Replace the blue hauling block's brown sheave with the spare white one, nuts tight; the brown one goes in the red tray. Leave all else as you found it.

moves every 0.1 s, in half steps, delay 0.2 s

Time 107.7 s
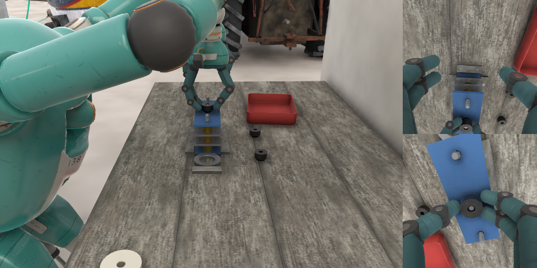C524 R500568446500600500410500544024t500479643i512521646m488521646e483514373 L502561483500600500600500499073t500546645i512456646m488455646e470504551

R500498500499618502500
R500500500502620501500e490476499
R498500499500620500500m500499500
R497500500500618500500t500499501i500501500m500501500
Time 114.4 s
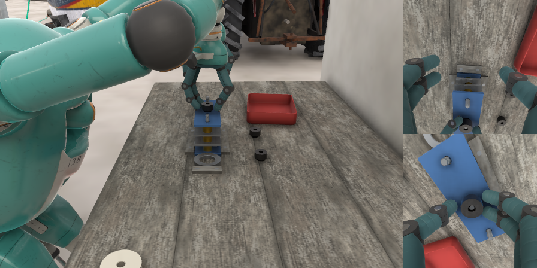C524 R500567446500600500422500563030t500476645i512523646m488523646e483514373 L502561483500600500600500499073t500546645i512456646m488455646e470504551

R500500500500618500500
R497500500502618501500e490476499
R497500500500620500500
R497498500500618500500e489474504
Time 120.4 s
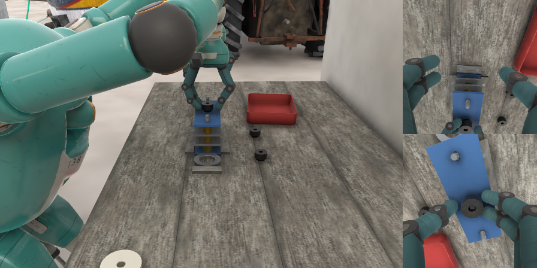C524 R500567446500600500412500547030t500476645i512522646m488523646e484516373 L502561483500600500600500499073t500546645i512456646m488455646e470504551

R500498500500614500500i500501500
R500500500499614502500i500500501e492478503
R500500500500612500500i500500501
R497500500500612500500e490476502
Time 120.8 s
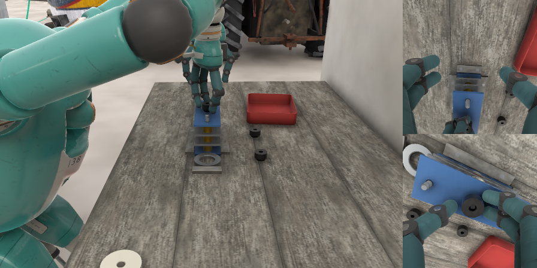C524 R500567445500600500476500597031t500476645i512523646m488523646e482512373 L502561483500600500600500499073t500546645i512456646m488455646e470504551

R497500500502612501500
R499500502502612501500e489476501
R500500500499614502500
R499498502499614502500
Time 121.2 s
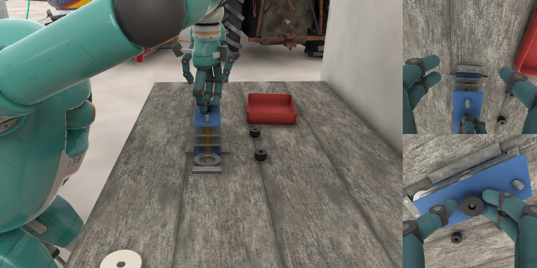C524 R500567446500600500564500577031t500476645i512523647m488523646e480507373 L502561483500600500600500499073t500546645i512456646m488455646e470504551

R499500502500612500500e488474505
R499502502500612500500
R499500502500612500500e487472510
R499500502500614500500
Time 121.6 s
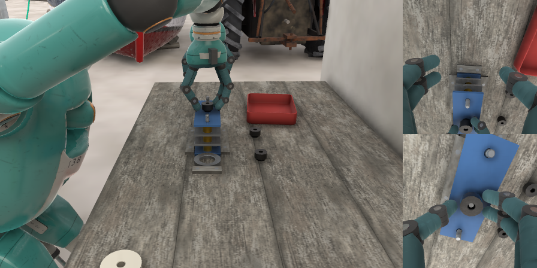C524 R499567446500600500600500504031t500476645i512523647m488523646e477502375 L502561483500600500600500499073t500546645i512456646m488455646e470504551

R500498503500614500500e484472510
R502500501500612503500t500503500i500495500m500496500
R502500501499612502500t500504500e493488505
R502500501500606500500t500504500i500495500m500496500
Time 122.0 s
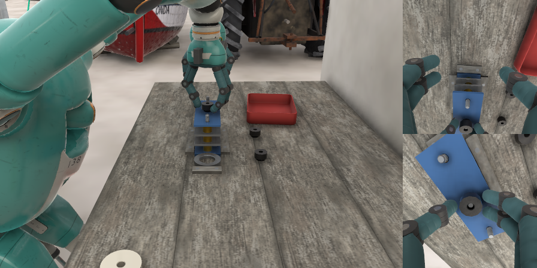C524 R500567446500600500570500429027t500477645i512521647m488522646e474496377 L502561483500600500600500499073t500546645i512456646m488455646e470504551

R500500503500570500500t500504500i500495500m500496500
R499500502500532500500t500504500i500497500m500496500
Rt500504498i500496498m500497499
Rt500507497i500493497m500495498
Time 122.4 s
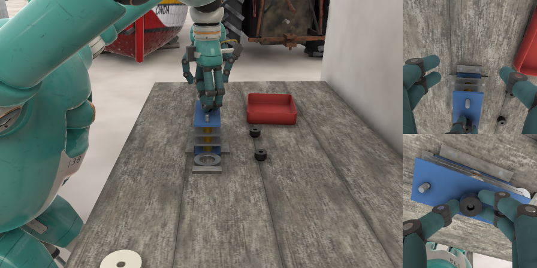C524 R500567446500600500533500406020t500481645i512518647m488518647e473494378 L502561483500600500600500499073t500546645i512456646m488455646e470504551

R500500500500500500500t500508497i500491497m500494498
Rt500509497i500491497
R500498500500492500500t500510497i500490497m500494498
R500498500500452500500
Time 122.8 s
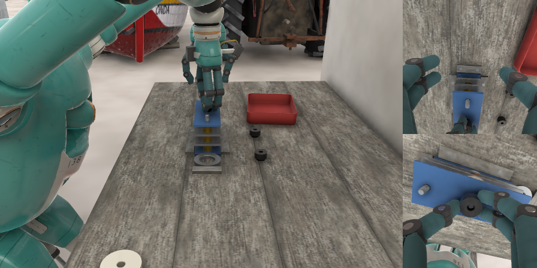C524 R500567446500600500534500406018t500482645i512517646m488516646e473494378 L502561483500600500600500499073t500546645i512456646m488455646e470504551

R498496499500410500500
R500496497501392498500e513524488
R500496497501388498500
R500496497500386500500t500511496i500490497m500493498
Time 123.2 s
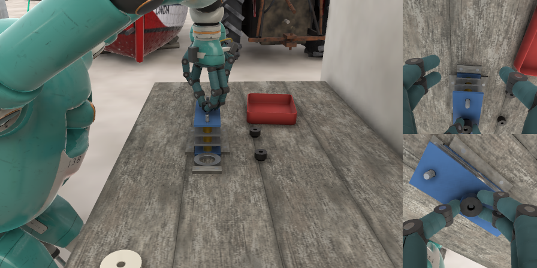C524 R500567446500600500577500437018t500482645i512517646m488516646e476499376 L502561483500600500600500499073t500546645i512456646m488455646e470504551

R500496497500384500500t500513494i500489496m500492497e512524495
R500496497501384498500t500515494i500488495m500491497
R500498497501386498500
R500496497500386500500t500514494e508518497
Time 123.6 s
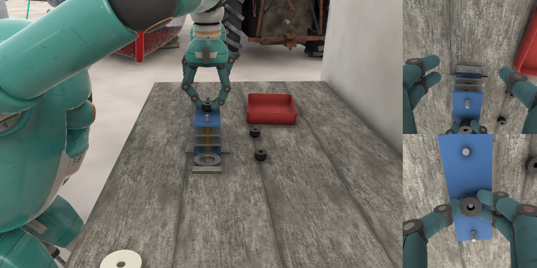C524 R500567446500600500599500516017t500482645i512516646m488516646e479504374 L502561483500600500600500499073t500546645i512456646m488455646e470504551

R503496497498386499500
R501498498500386500500
R503498497501386498500e510522498
R501498498501384498500
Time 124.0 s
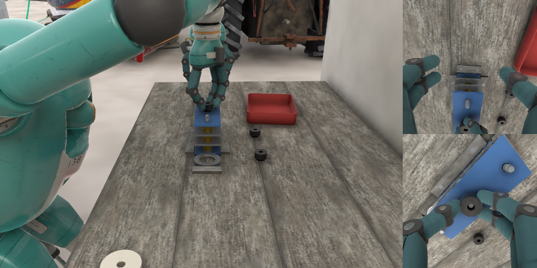C524 R500567446500600500544500590017t500482645i512517646m488516646e481510373 L502561483500600500600500499073t500546645i512456646m488455646e470504551

R501498498500384500500t500512495i500488496m500492497
R501498498500386500500t500513494i500487495m500490496e506516500
R501498498500386500500
R501498498500386497500
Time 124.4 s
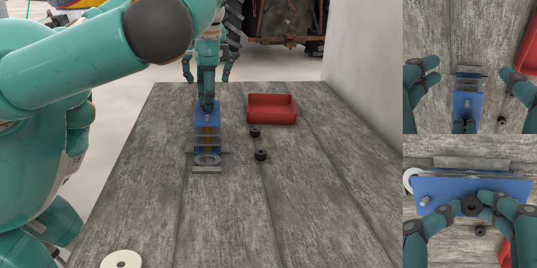C524 R500567446500600500472500596017t500483645i512517646m488516646e483514373 L502561483500600500600500499073t500546645i512456646m488455646e470504551

R500498500501384498500t500513495e507520501
R500498500500384500500
R500498500500386500500
R500498500501386498500e505512504
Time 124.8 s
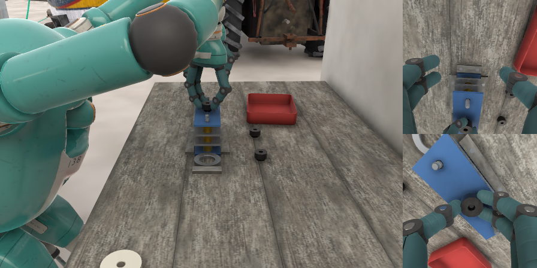C524 R500567446500600500405500533017t500483645i512517646m488516646e484519373 L502561483500600500600500499073t500546645i512456646m488455646e470504551

R498498499501384498500
R498498499500384497500
R498498499498386499500e505516504
R498498499500386500500
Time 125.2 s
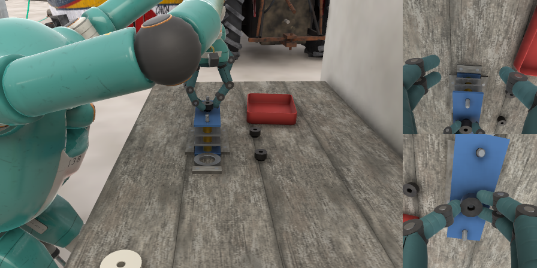C524 R500567446500600500408500460017t500482645i512516646m488516646e486523374 L502561483500600500600500499073t500546645i512456646m488455646e470504551

R498500499500392500500e503512503
R498498499500432500500
R500494497500476500500
R500494497500496500500
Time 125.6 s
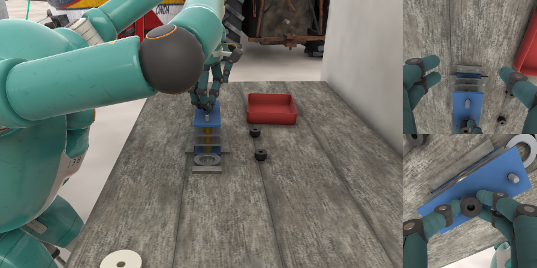C524 R500566447500600500456500410017t500482645i512516646m488516646e486525375 L502561483500600500600500499073t500546645i512456646m488455646e470505551

hold
hold
R498486499
R505472497
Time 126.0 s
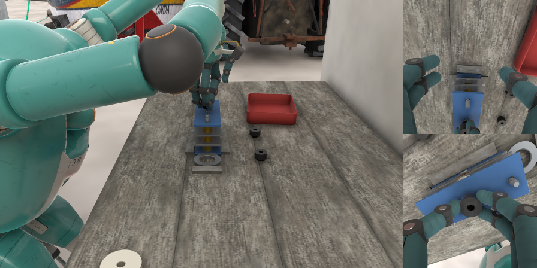C524 R500566447500600500458500409017t500482645i512516646m488516646e486525375 L502561483500600500600500499073t500546645i512456646m488455646e470505551

R529470491
R558478484500506500500t500512495i500491497m500493498
R588488478500532500500t500509497i500492498m500495499
R606502472500560500500t500511496i500491497m500494498e501494511
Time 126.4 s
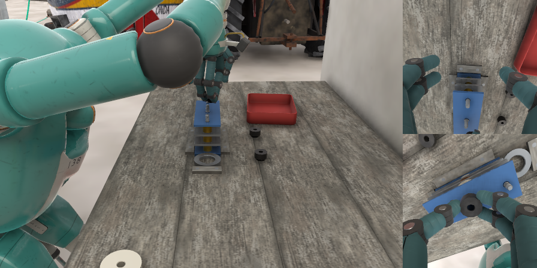C524 R506560444500600500457500410017t500482645i512516646m488516646e486523375 L502561483500600500600500499073t500546645i512456646m488455646e470505551

R600530473500576500500t500513495i500489496m500492497e504506511
R581558477498578499500t500514494i500488495m500490496e506522508
R549588486498578499500e510542498
R520594496498578499500e506544490
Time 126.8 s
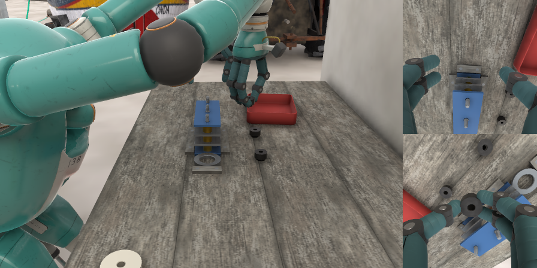C524 R527566439499600500419499442017t500482645i512516646m488516646e487525378 L502561483500600500600500499073t500546645i512456646m488455646e470504551

R503584500500578500500t500511496i500490497m500493498e505540488
R500562500500572500500t500513495i500489496m500491497e504530493
R500540500500546500500t500514494i500488496e503518497
R500528500t500510496i500491497m500493498
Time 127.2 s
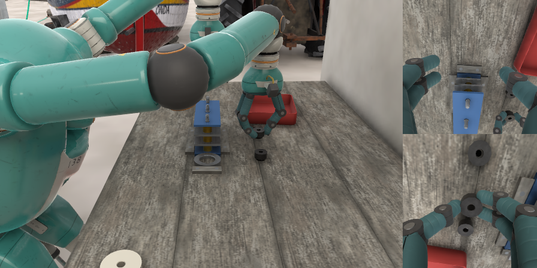C524 R529583438500600500400500494017t500482645i512516646m488516646e488533376 L502561483500600500600500499073t500546645i512456646m488455646e470504551

Rt500503499i500497499m500498499
R499504502t500499500i500501500m500501500
Rt500498500i500502500m500502500
Rt500497500i500503500m500503500
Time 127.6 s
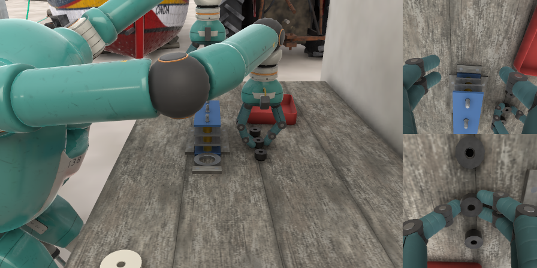C524 R529587438500600500400500502020t500481645i512517647m488518646e488535376 L502561483500600500600500499073t500546645i512456646m488455646e470504551

Rt500496500i500504500m500504500
Rt500493500i500508500m500507500
Rt500495500
Ri500504500
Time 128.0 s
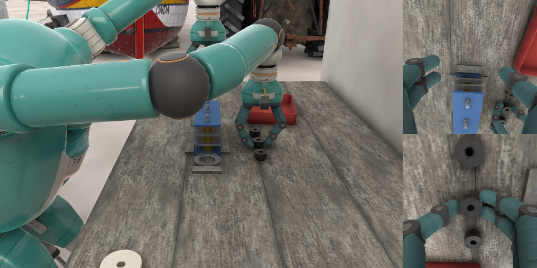C524 R529587438500600500400500501028t500476645i512522647m488522646e488535376 L502561483500600500600500499073t500546645i512456646m488455646e470504551

R500492500 L500500497
R500480500 L501500493
R501458498 L500500484
R501432498 L500502476
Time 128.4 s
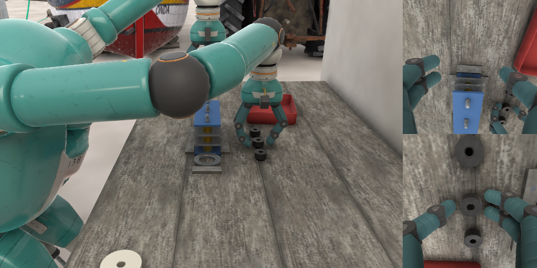C524 R529585438500600500400500501035t500474645i512526647m488526646e488534376 L502561482500600500600500499073t500546645i512456646m488455646e470504550

R490412497t500491500i500509500m500509500 L500502463e515488471
R471404494t500482500i500517500m500517500 L499502452
R444422486t500482500i500518500m500518500e485454471 L499502443
R413458481 L500502442
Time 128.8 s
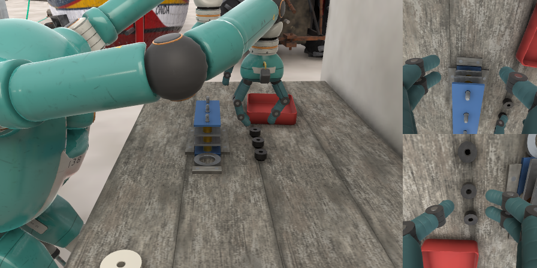C524 R527568437500600500400500502050t500466645i512533647m488533646e487525376 L502561475500600500600500499073t500546645i512456646m488455646e473502544

R399486476t500495500m500506500 L500502448
R403500477 L501502456
R423504482 L500502469
R448504490 L500500482
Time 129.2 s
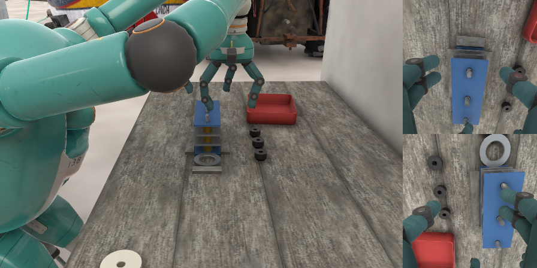C524 R505563433501600500400501501074t500454645i512545647m488545646e483522364 L502562463500600500600500499073t500546645i512456646m488455646e478502534

R471502494e493494486 L501500490
hold
hold
hold
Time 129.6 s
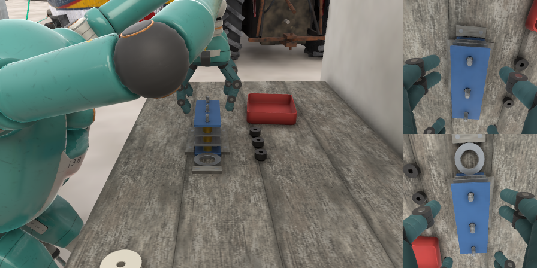C524 R500563431500600500400500502074t500454645i512545647m488545646e481521361 L502562461500600500600500499073t500546645i512456646m488455646e479501532

hold
hold
R499502502
hold
hold
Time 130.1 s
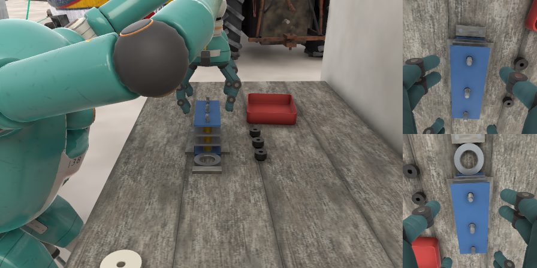C524 R500563431500600500400500502074t500454645i512545647m488545646e481521361 L502562461500600500600500499073t500546645i512456646m488455646e479501532

hold
R500516503t500503500i500498500m500498500 L500516503t500497500i500502500m500502500
R502534504t500509500i500493500m500493500 L500534503500502500500t500490500i500507500m500507500
R500552503t500504500i500498500m500497500 L500552503t500496500i500503500m500503500
R500560500t500511499i500491499m500491499 L500560500t500489499i500509499m500509499e511518499
